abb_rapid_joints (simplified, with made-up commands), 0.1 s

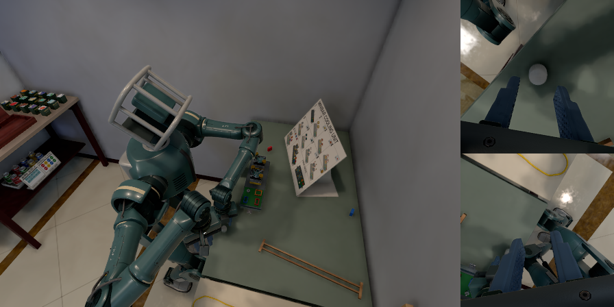R joints 114 70 -79 127 -61 112 111, 302 -278 274, 0 0 -100, -74 -67 1, 31. L joints 97 0 -104 107 -87 75 46, 299 -75 54, 0 0 -100, 86 51 0, 41. Torso joints 293. Base. Camera 492 -600 1011, -20 69 -69, 97 26 -2
T_ROB_R: MoveAbsJ [114.3,70.3,-78.6,126.6,-61.3,111.8,110.7], v10, fine, tool0;
T_ROB_R: g_MoveTo 30.8;
T_ROB_L: MoveAbsJ [96.8,-0.1,-104.0,106.6,-87.2,74.6,46.2], v10, fine, tool0;
T_ROB_L: g_MoveTo 40.7;
Set_torso [293.5];
Set_base [0.0,0.0,0.0];

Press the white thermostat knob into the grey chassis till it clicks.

T_ROB_L: MoveAbsJ [96.8,0.0,-103.9,106.7,-87.3,74.5,46.3], v10, fine, tool0;
